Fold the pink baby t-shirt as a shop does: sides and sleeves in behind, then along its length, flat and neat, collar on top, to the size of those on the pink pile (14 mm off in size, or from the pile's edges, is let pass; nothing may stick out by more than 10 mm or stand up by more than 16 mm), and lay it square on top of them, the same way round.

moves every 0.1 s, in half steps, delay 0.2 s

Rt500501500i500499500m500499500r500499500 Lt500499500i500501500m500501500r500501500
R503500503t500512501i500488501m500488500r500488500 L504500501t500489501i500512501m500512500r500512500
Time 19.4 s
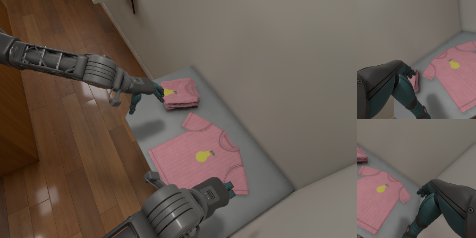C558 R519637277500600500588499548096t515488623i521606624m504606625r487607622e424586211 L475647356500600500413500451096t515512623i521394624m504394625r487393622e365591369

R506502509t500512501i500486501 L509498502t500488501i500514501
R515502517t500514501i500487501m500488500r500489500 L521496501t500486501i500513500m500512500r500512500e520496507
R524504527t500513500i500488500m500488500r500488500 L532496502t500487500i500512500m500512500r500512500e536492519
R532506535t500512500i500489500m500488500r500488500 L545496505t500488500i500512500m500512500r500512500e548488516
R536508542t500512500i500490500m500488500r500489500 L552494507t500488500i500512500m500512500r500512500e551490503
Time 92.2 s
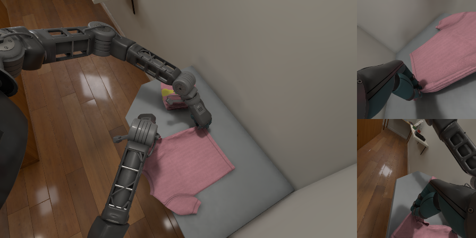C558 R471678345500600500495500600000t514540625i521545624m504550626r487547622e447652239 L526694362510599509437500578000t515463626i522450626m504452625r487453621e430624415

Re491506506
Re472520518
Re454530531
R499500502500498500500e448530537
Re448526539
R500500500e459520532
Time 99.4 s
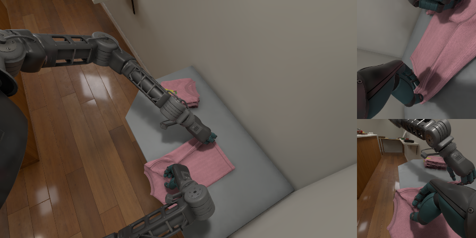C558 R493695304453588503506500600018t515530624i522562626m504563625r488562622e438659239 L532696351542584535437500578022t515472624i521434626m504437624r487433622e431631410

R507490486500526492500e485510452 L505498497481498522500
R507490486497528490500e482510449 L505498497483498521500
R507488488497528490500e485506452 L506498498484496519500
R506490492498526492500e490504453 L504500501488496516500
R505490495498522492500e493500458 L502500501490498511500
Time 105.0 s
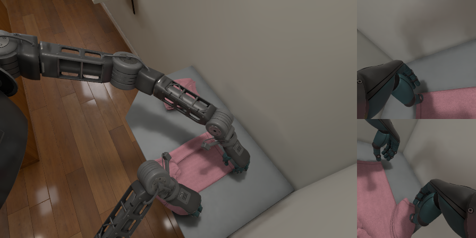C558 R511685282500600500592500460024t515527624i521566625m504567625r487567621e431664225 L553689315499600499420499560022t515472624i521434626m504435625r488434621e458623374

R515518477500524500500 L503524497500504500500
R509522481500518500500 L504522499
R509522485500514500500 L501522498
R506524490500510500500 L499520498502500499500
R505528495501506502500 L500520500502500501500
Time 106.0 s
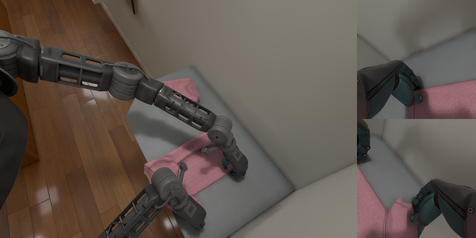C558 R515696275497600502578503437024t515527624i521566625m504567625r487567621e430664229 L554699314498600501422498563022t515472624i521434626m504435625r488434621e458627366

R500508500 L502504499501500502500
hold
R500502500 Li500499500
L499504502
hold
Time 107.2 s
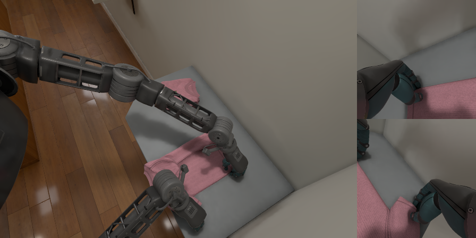C558 R516698275496600503578505437014t515532624i521562625m504560626r487561621e430664229 L554699314497600501422497563012t515468624i521440626m504441625r488439621e459626364

Rt500505500i500496500m500494500r500495500 Lt500495500i500506500m500505500r500504500
Rt500505500i500495500m500494500r500495500 L497504503t500495500i500507499m500505500r500504500
Rt500506500i500495500m500494500r500495500 Lt500494500i500507498m500505500r500504500
R499504498t500507499i500495500m500495499r500495500 Lt500493499m500506499r500504500
Rt500508499i500494499r500495500 Lt500491497i499506498m500503498r500507500
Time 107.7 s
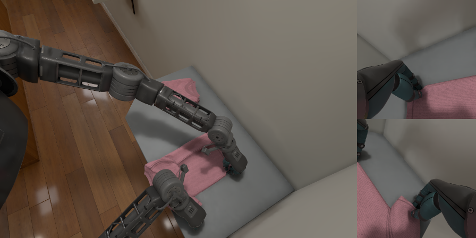C558 R516698275496600503578505437002t515537625i521555625m504551626r487553622e430664229 L554699315497600501422496563000t515463625i521448626m504448626r488445621e458627365

Rt501504499i500494499 Lt502479492i498513495m501507496
Rt501511497m501495498 Lt503468485i498520491m501510494
Rt502523491i499488495m501492496 Lt504466483i498522490m501511494
Rt504534485i498483492m501489494
Rt504536483i498481491m501488493
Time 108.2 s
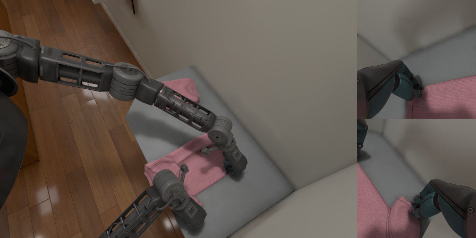C558 R516698275496600503578505437000t515537626i521552626m504549627r487547622e430664229 L554699315496600502422496563000t515462625i520449626m504450626r488453621e458627365

hold
hold
hold
hold
R498502501
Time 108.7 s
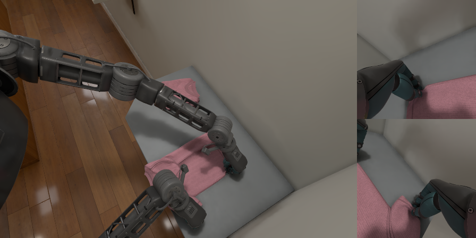C558 R516698275496600503578505437000t514540625i520552626m505549627r487546622e430664229 L554699315497600502422496563000t515462625i521449626m506451625r488453621e458627365

R498498501 L496504501
R497494503498498501500e507496494 L497502503498500501500
R495490505496496501500 L497500503
R495482505496496501500 L497496505496498501500
R494478510496494499500 L498492507494498502500
R495476512496494499500 L498490509494498502500
R494474510496494499500 L497490505494498502500
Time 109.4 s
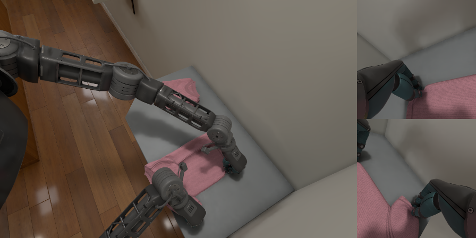C558 R515696276496600501579504439000t514540625i520552626m505549627r487546622e431664229 L553699315496600500422497562000t515462625i521449626m506451625r488453621e458627367

R496474509496494501500 L497490505494498502500
R494474508494494502500 L498492507494498502500
R494476510494494500500 L498492507496498501500
R496480507 L499494504496498501500
R497488505498498501500 L499496502
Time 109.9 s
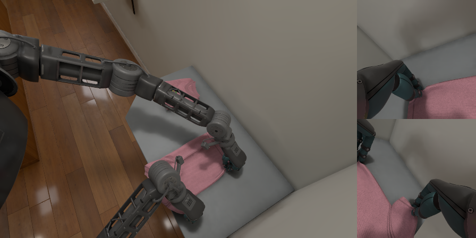C558 R513689278496600497582502443000t514540625i520552626m505549627r487546622e433663230 L553697317495600495421499561000t515462625i521449626m506451625r488453621e457627371

R499492502498498501500
L500498500
hold
R500500500
L500500500
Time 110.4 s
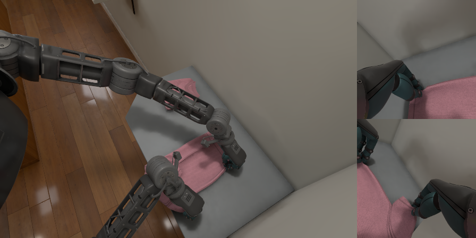C558 R513686279496600494584500445000t514540625i520552626m505549627r487546622e434662230 L552695317494600493420500560000t515462625i521449626m506451625r488453621e457627372

hold
R499498502500498500500 L499500502498500501500
R499496504502496499500 L499498502
R496492507502496499500 L499498502499500502500
R494490508502494499500 L499496502499500502500
R493486512502492499500 L499494504497498503500
R491484515502490499500 L498492507497498503500
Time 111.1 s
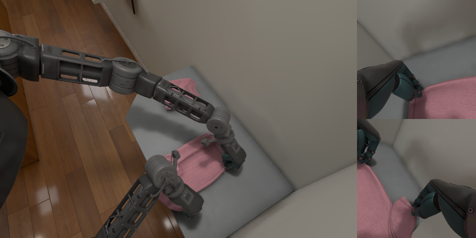C558 R512685280496600495585500447000t514540625i520552626m505549627r487546622e434662230 L552695318494599492420500560000t515462625i521449626m506451625r488453621e457627372

R487482520504488499500 L496492509495500503500
R486482524502486499500 L497490511493500504500
R482484527502486499500 L495492512493498506500
R484486531501486498500 L493494514493498506500
R482490532499488498500 L493496512493498506500
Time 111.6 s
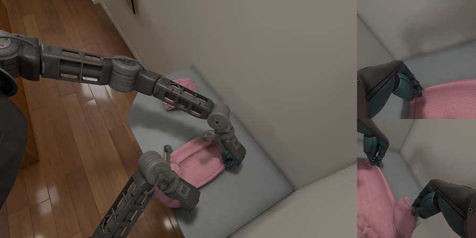C558 R509681285498600496590501456000t514540625i520552626m505549627r487546622e433662230 L551693319491599488420500560000t515462625i521449626m506451625r488453621e456627375

R480496534500488500500 L493498514493498506500
R481500536498490501500 L493500514491498506500
R479504539496490501500e504496515 L494502516491498505500
R478506541495490503500 L494502516491498505500
R478508541493492504500 L494502516491498506500
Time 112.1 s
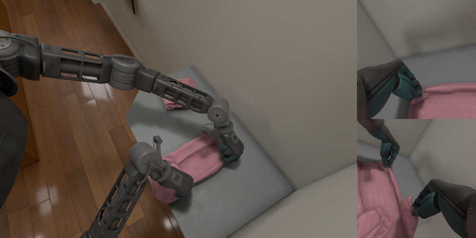C558 R504679294499600495594499467000t514540625i520552626m505549627r487546622e433663233 L549692323485597480419500558000t515462625i521449626m506451625r488453621e455628377

R478510541492494502500 L492502517491496506500
R477512539490494503500 L492502517493496506500
R479514537490494503500 L492504517493498506500
R483516536492494502500e513490519 L495504514493498506500
R484518533492496502500e524484512 L495506512493498504500e498500507
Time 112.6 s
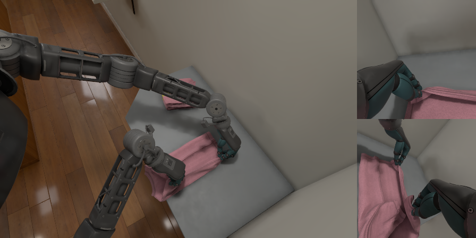C558 R498682305497599488596500473000t514540625i520552626m505549627r487546622e434662240 L547693327481594473417500556000t515462625i521449626m506451625r488453621e453629380

R483518529490496503500e528480511 L494508510493498504500
R483520529492498502500e524482512 L495506512493498504500
R486520524492498502500e522482513 L494508510495500503500
R489520520493498504500e518484514 L496508507497500503500
R492518517495498503500e514488513 L497506505497500503500
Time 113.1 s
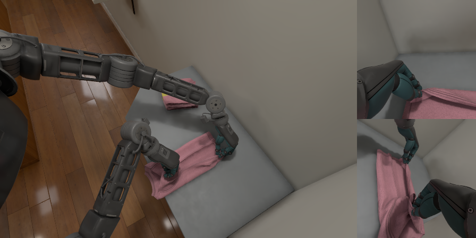C558 R493687313496598480597499476000t514540625i520552626m505549627r487546622e439658244 L546694330478592466416500555000t515462625i521449626m506451625r488453621e452630381

R492516517496498501500e509490512 L499506504497500503500
R493514514496498501500e509490512 L499506504
R494512510496500501500e509490510 L499504502498498501500
R496510507e510490506 L499504504498498501500
R497506505498500501500e511490503
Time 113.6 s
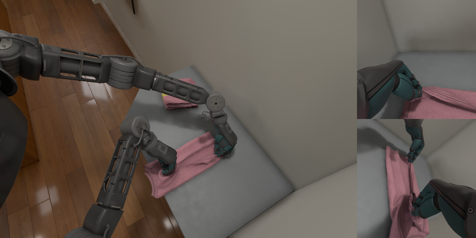C558 R491691317494597475598500478000t514540625i520552626m505549627r487546622e442654247 L545696331476590464416500555000t515462625i521449626m506451625r488453621e452631380

R499506504e511492503
hold
L498500501
hold
hold
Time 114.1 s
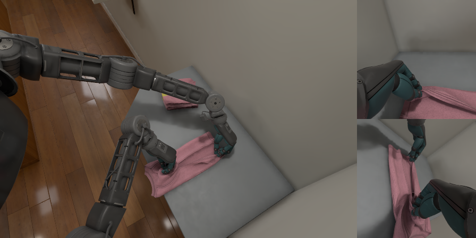C558 R491693318494596473597500478000t514540625i520552626m505549627r487546622e445652248 L545696332476590463416500554000t515462625i521449626m506451625r488453621e452631380

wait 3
Ri499481491m500489494r500501500 Lt504467484i498520490m499509495
Rt503523489i500489495m499495496r500505500e510492497 Lt502476490i498512495m499503497r499495501
Rt501503497i500503499m499510500r500510500 L500498500504502499500t501496497i500497499m498492499r500490500
R499498498t500489499i500513499m499514499r499517500e514488496 L500498500505502497500t500510499i501487499m499483501r500479502
Rt501486500i499514500m501513500r500513500e515488494 L499496498509502494500t500513500i501485499m499485500r500485500
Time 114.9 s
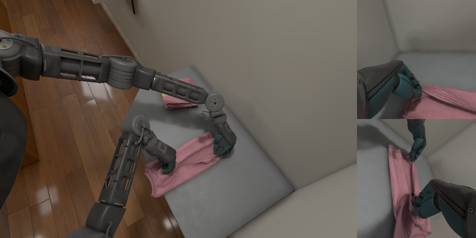C558 R491693318494596474597500478000t515540625i521552626m505549626r487548622e445652248 L544696332476590463416500554000t515461625i520448626m505450625r487452622e452631381

R500496500502500499500t501485501i500513500m500510500r501509500 L499498498511500493500t500513501i501486500r500490500
R501498502504500499500t500494500i500505500r501505500e511492493 L499496498514502492500t500505501i500495501m500497500
R499498502504500499500t500499500i500501500e512490491 L499496498516504490500
R500498500506500498500i500498500e512492491 L499496498517504487500
R498498501506500498500e510494489 L497498497519504487500m500501500
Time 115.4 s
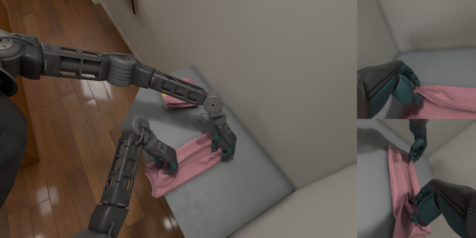C558 R490692318494597475597500478026t515526624i521568625m504566626r488565622e448649247 L544695332480594472417499556026t515473624i521432625m504433625r487433622e451631384

R498498501508500498500i500499500e509494487 L495500497523504484500
R497498503510500499500e507494488 L495500497524504481500
R497500505512500499500 L494500500527506478500
R498500507512500497500 L492500502529506478500
R496502507512500497500 L491502505528506480500
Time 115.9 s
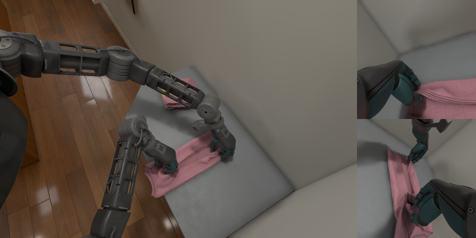C558 R490692319496598481597500478025t515527624i521566625m504567626r488567622e451647243 L544695332493599491419500558024t515473625i521433626m504434625r487433622e450629389

R496500509512500497500 L491502506523506484500
R499500511510500497500 L492502508515506488500
R499500511508500498500 L492502510512504491500
R497500513508500498500 L491504513509504494500
R496500516508500498500 L490502515507502496500
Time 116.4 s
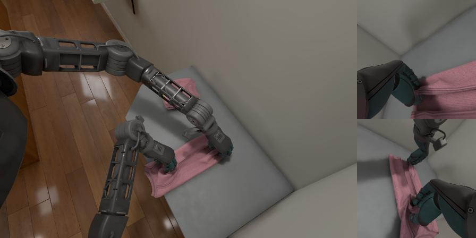C558 R490692321498600491598500478025t515527624i521566625m504567626r488567622e450649241 L543695334510599512422500563024t515473625i521433626m504434625r487433622e448627394

R497500519506500500500 L488502518505502497500
R497500519506500498500 L488502518505502497500
R497500519506500498500 L491502519505502497500
R496502518 L490500517503502497500
R498500515502500499500e507492511 L491500515501502498500
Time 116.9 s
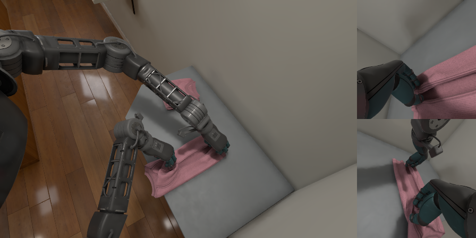C558 R489692326499600497598500478025t515527624i521566625m504567626r488567622e449650242 L540696338515597519424500565024t515473625i521433626m504434625r487433622e445627398

R497498513502500499500e514488505 L493500514
R497494511e514486505 L494496510
R496492507500496500500e513486503 L494490510500498500500
R496484507500494500500e512488499 L496484509499496502500
R496480507500492500500 L498478507497494503500e499482513
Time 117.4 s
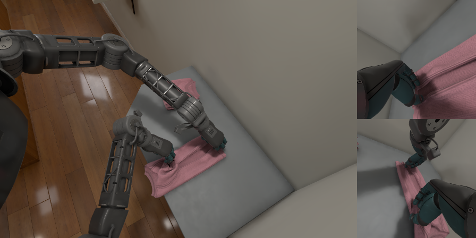C558 R488692330500600500598500478025t515527624i521566625m504567626r488567622e450648245 L538696342517596520424500566024t515473625i521433626m504434625r487433622e442627402

R497476505500492500500 L499474504495494503500e501484510
R499478504500492500500 L500474506495494503500
R499482502500492500500 L497482505497496505500
R499484502500494500500 L499482502497496503500
R500488500500496500500 L500488500
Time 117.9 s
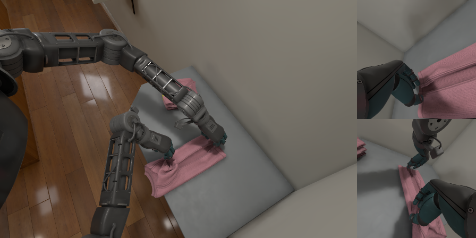C558 R487687331500600500599500484025t515527624i521566625m504567626r488567622e453645244 L538691344514597518422500562024t515473625i521433626m504434625r487433622e442624404

R500492500 L500492500498498501500
L500498500
hold
hold
R501500502501498502500
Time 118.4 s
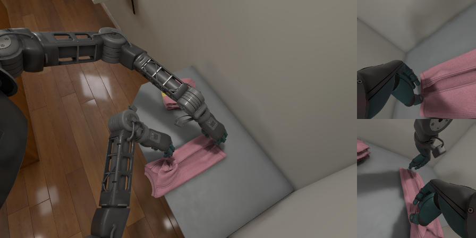C558 R487684332500600500599500488025t515527624i521566625m504567626r488567622e454645244 L537688344512598516420500560024t515473625i521433626m504434625r487433622e442623405

R499498502503496503500
R499494504503490505500e490512494
R500492508506484509500e479524491
R504488507511478510500e472532487 L500500500
R513482501515472509500e466538480
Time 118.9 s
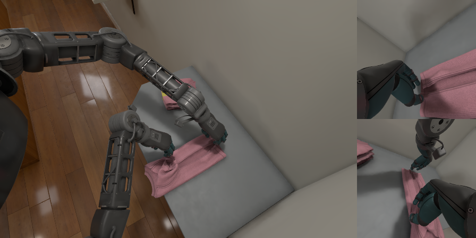C558 R487683332497600502600503493025t515527624i521566625m504567626r488567622e453646243 L537688344512598516420500560024t515473625i521433626m504434625r487433622e442623405

R522478490516470506500e458542476
R533478477516470500500e450544474
R545482461515470494500e443546472
R554486440511472487500e438544469
R561490419507478481500e437542467
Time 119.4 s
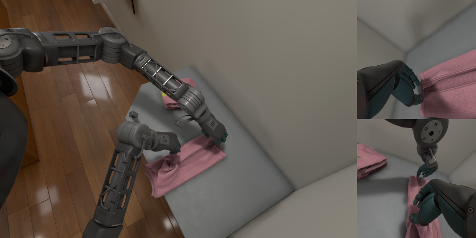C558 R492678330491599513598507519025t515527624i521566625m504567626r488567622e443655238 L537688344512598516420500560024t515473625i521433626m504434625r487433622e442623405

R562496407504482476500e435538468
R560502397498486476500e438532471
R552506393493490475500e441524474
R542508400489494476500e448520477
R531508413489496480500e457514480
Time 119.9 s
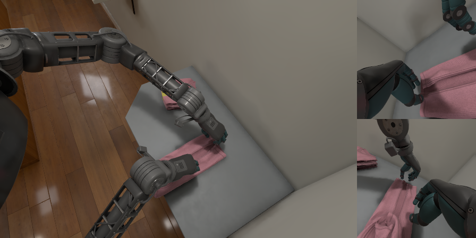C558 R508676307506599516592489536025t515527624i521566625m504567626r488567622e427666230 L537688344512598516420500560024t515473625i521433626m504434625r487433622e442623405

R520506437490498486500e472510487
R512504461494500491500e483506492
Re493502498
R501500496
hold
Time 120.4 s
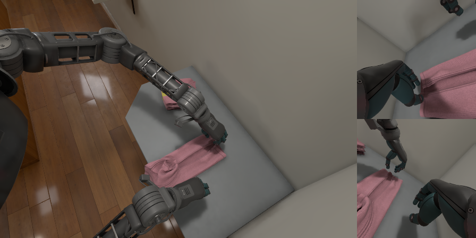C558 R515678289519598509589479540025t515527624i521566625m504567626r488567622e417669225 L537688344512598516420500560024t515473625i521433626m504434625r487433622e442623405

R500500500
Lt500503500i500497500m500496500r500497500
L500500500501502502500t500515500i500485500m500486500r500486500
L499500498499504502500t500521500i500479500m500479500r500479499
L499500496497506503500i500483499m500484500r500483499
L498500494497508503500m500491499
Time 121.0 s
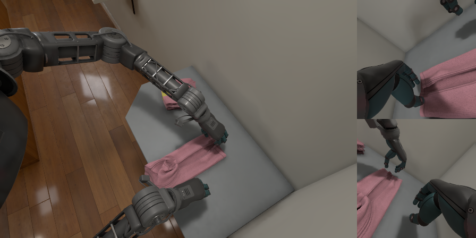C558 R515678289519598509589479540025t515527624i521566625m504567626r488567622e417669225 L537688344511598516421499561042t515481625i521424626m504425626r487424622e442623405

L498500494497510505500m500497500
L500502494495512505500
L500506494493514506500
L498506492493516506500
L496508493493514506500
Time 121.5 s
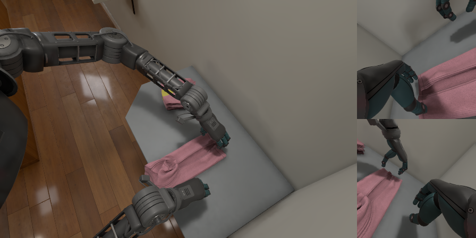C558 R515678289519598509589479540025t515527624i521566625m504567626r488567622e417669225 L537688342509599512426499568068t515495625i521412625m504412625r487411621e443622404

L498508494495512505500
L498508494495512505500
L498508494495514503500
L497510495495514503500
L497512497495512503500
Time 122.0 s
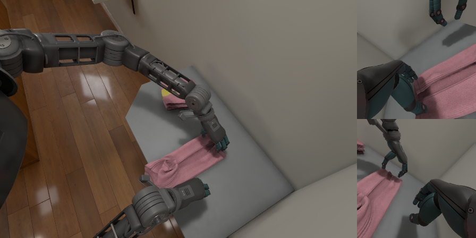C558 R515678289519598509589479540025t515527624i521566625m504567626r488567622e417669225 L536690340505600505436499577068t515495625i521412625m504412626r487411621e444623402

L499514496495510503500
L499518496495508503500
L497518497497506503500
L498518499497506503500
L498516501496506501500
